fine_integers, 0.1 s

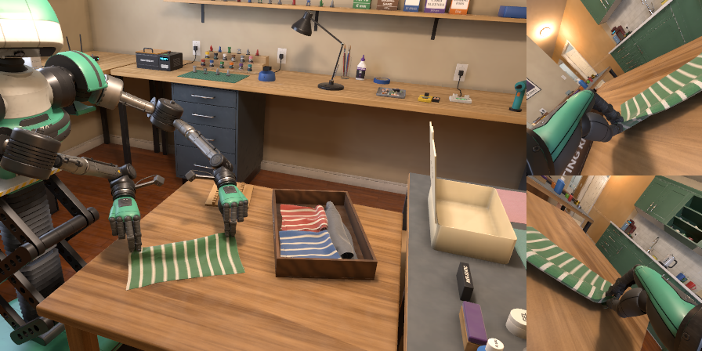R 450 -33 786, 30 -31 -90, 62 -66 43, 0, tips 15 39 124, 24 52 126, 6 53 125, -10 43 55, -22 42 51. L 643 143 790, 28 -32 -90, -62 66 -43, 0, tips 16 -37 125, 25 -49 125, 8 -50 127, -10 -43 56, -22 -42 50. Base. Camera 1109 -728 1425, -36 84 -42, 91 41 4
45006,-3331,78593,25277,9972,2308,0,1461,3936,12446,2405,5228,12621,630,5279,12459,-977,4333,5550,-2205,4160,5079,64275,14302,79014,-10691,27256,-6190,0,1611,-3711,12532,2462,-4940,12548,843,-4982,12679,-1034,-4314,5555,-2197,-4185,5045,0,0,0

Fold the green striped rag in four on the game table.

43909,-2108,77519,25005,9870,2402,46,1674,5600,11849,2114,4161,12211,529,4786,12244,-987,4356,5533,-2158,4121,5154,63255,15426,77911,-10606,27061,-6648,0,1649,-5771,11753,2106,-4032,12160,556,-3969,12113,-1054,-4344,5541,-2133,-4123,5098,-21,7,1
